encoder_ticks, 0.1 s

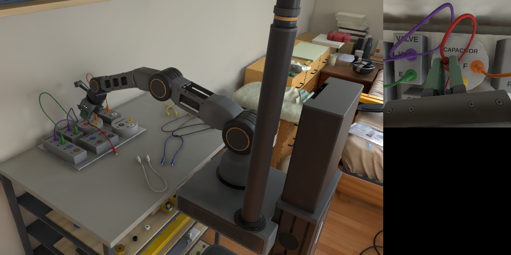R joints -2 69 42 10 37 -18, 789 40 91, 52 12 -84, 23 -97 0, 11. Torso joints 518. Base. Camera -283 806 772, 48 -72 -50, -82 -58 4
2031,2837,2528,2165,2470,1840,11,518,0,0,2048

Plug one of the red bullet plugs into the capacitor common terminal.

2031,2843,2537,2169,2454,1835,0,518,0,0,2048
